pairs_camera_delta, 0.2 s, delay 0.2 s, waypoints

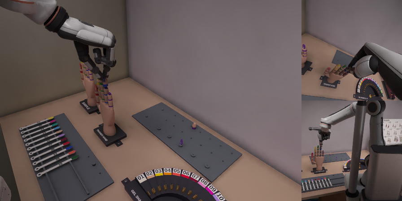R -155 -88 638, 8 79 61, 88 -34 34, 0, tips 21 58 176, 23 75 178, 9 64 89, -14 61 80, -31 59 72. Base. Camera 548, 2 -84 -54

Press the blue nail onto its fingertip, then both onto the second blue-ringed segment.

position x=+0 y=+8 z=+5 rotation rx=+0.1 ry=+0.1 rz=+0.0 thumb thumb_x=+2 thumb_y=+13 thumb_z=-4 index index_x=+2 index_y=-14 index_z=-5 middle middle_x=+0 middle_y=+0 middle_z=+0 ring ring_x=+0 ring_y=+0 ring_z=-1 little little_x=+1 little_y=+0 little_z=+0 | base forward=+0 left=+0 turn_left=+0.0
